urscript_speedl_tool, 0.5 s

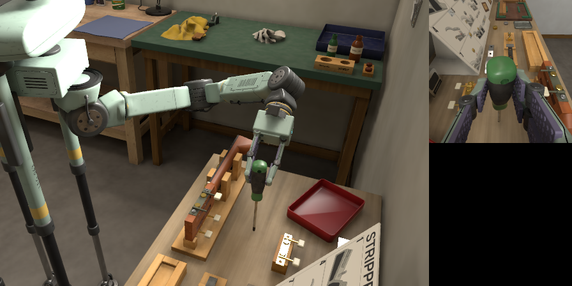R 113 522 643, -30 49 -82, -94 1 35, 33. Base. Camera 689, 1 57 82, 100 -3 0

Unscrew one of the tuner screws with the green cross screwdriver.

speedl(in_tool([-0.005, 0.000, 0.004, -0.02, -0.14, 0.00]), a=5)
rq_move(193)
set_base([0.000, 0.000, 0.000])
